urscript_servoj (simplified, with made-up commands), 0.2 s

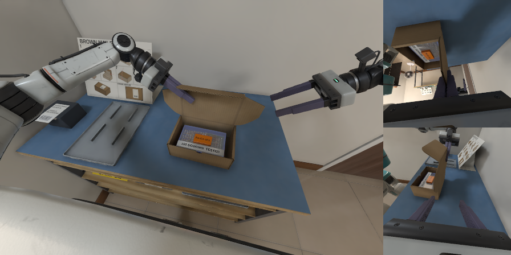R joints 96 48 -105 60 -25 78 -89, 563 -211 175, -2 82 -57, 100 1 -1, 79. L joints 78 47 -72 82 129 -71 -65, 522 99 184, -4 -82 -58, 100 -5 0, 2. Torso joints 313. Base. Head 12 50. Camera 145 16 477, 63 13 -77, 21 -98 0
right: servoj([1.6764, 0.8372, -1.8299, 1.0405, -0.4437, 1.3699, -1.5587])
right: rq_move(97)
left: servoj([1.3563, 0.8155, -1.2501, 1.4242, 2.2450, -1.2410, -1.1384])
left: rq_move(250)
set_torso([0.313])
set_base([0.000, 0.000, 0.0000])
set_head([0.2097, 0.8739])

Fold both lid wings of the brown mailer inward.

right: servoj([1.6671, 0.7920, -1.8275, 0.9848, -0.4404, 1.4175, -1.5699])
left: servoj([1.3524, 0.8261, -1.2531, 1.4744, 2.2262, -1.1930, -1.0904])
left: rq_move(255)
set_base([0.000, 0.000, -0.0001])
